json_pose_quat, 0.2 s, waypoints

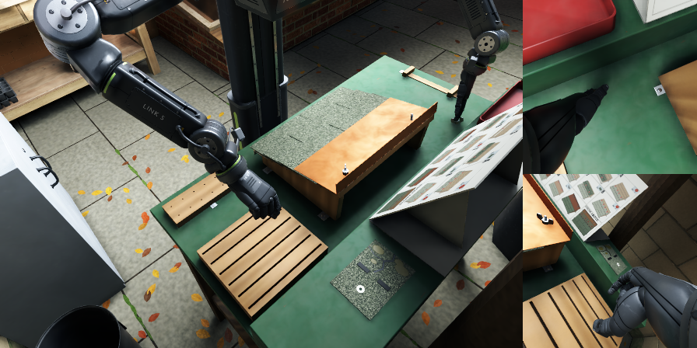R 370 -382 1001, -1 1 -100, 96 29 0, 29, tips 12 10 104, 13 68 105, 5 36 62, -8 34 56, -18 33 50. L 379 348 894, -68 -38 -63, -65 -8 76, 25, tips 47 -87 62, 22 -120 81, 5 -130 85, -15 -121 82, -33 -103 72. Base. Camera 724 -628 1625, -53 38 -76, 65 76 -8
{"right": {"position": [0.370, -0.382, 1.001], "rotation": [0.004, -0.596, -0.803, -0.001], "gripper": 0.029, "thumb": [0.012, 0.010, 0.104], "index": [0.013, 0.068, 0.105], "middle": [0.005, 0.036, 0.062], "ring": [-0.008, 0.034, 0.056], "little": [-0.018, 0.033, 0.050]}, "left": {"position": [0.379, 0.348, 0.894], "rotation": [0.397, 0.714, -0.551, -0.172], "gripper": 0.025, "thumb": [0.047, -0.087, 0.062], "index": [0.022, -0.120, 0.081], "middle": [0.005, -0.130, 0.085], "ring": [-0.015, -0.121, 0.082], "little": [-0.033, -0.103, 0.072]}, "base": [0.000, 0.000, 0.000]}

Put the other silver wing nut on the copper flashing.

{"right": {"ring": [-0.009, 0.034, 0.055], "little": [-0.017, 0.033, 0.050]}, "left": {"position": [0.373, 0.366, 0.892], "rotation": [0.401, 0.715, -0.545, -0.178], "index": [0.022, -0.120, 0.082], "middle": [-0.002, -0.130, 0.084]}}
